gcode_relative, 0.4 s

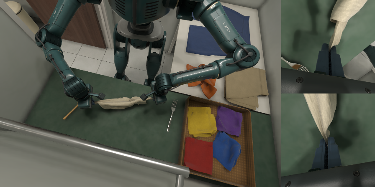R 478 -170 857, 0 1 -100, 97 25 0, 3. L 393 159 853, 0 -2 -100, -91 -41 1, 2. Base. Camera 638 89 1530, -36 -2 -93, -17 99 5

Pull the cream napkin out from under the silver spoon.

T1 G91 G1 X-3.3 Y14.9 Z-0.2 A0.0 B0.0 C0.0 S4.4
T2 G91 G1 X2.6 Y-13.2 Z-0.5 A0.0 B0.0 C0.0 S0.0
